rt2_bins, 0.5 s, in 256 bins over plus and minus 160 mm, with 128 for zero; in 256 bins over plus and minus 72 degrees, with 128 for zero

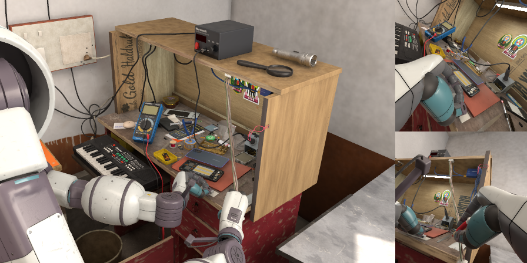R 650 -193 827, 61 61 -50, 57 11 82, 0, tips 21 43 153, 24 70 155, 9 56 79. L 691 -34 780, 90 -11 -42, -16 -98 -8, 0, tips 24 -50 133, 28 -66 135, 9 -54 84. Base. Camera -74 -853 1592, 58 66 -47, 76 -65 3

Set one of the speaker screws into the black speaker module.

0 128 128 128 128 128 128 255 128 128 128 128 128 128 128 128 128 128 128 129 125 121 133 255 128 128 128 128 128 128 128 128 128 128 128 128
